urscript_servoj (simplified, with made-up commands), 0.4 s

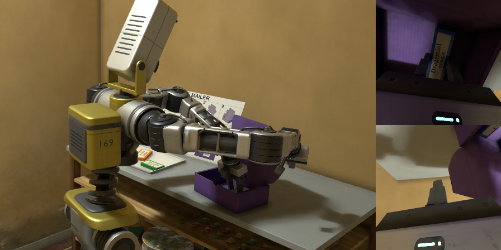R joints 99 65 -108 101 -87 32 -1, 558 -244 176, 60 44 -67, -59 81 0, 0. L joints 89 -5 -110 78 -103 70 92, 448 -88 38, 25 2 -97, 6 -100 0, 39. Torso joints 428. Base. Camera -667 -1367 768, 55 79 -28, 83 -56 5
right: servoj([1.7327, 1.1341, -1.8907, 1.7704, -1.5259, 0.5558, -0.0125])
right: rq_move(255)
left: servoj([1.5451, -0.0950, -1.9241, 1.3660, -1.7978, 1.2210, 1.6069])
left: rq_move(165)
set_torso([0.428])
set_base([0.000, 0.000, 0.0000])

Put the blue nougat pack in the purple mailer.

right: servoj([1.7320, 1.1343, -1.8905, 1.7702, -1.5250, 0.5552, -0.0137])
right: rq_move(254)
left: servoj([1.5078, -0.1002, -1.9528, 1.3481, -1.8359, 1.1876, 1.6200])
left: rq_move(130)
set_base([0.000, 0.000, 0.0004])
